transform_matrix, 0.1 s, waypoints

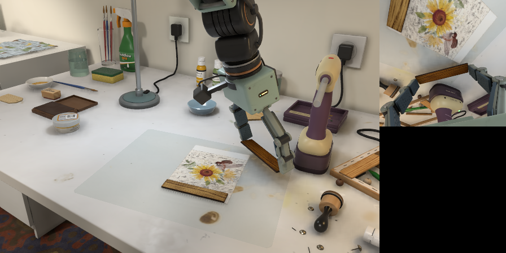R 742 -27 40, 29 -18 -94, 52 85 0, 125. Camera 174 -247 374, 74 52 -43, 58 -82 0
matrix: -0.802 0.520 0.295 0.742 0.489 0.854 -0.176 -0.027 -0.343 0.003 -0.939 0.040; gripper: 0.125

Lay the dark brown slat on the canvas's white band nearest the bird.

matrix: -0.873 0.369 0.319 0.744 0.348 0.929 -0.123 -0.003 -0.342 0.004 -0.940 0.042; gripper: 0.115
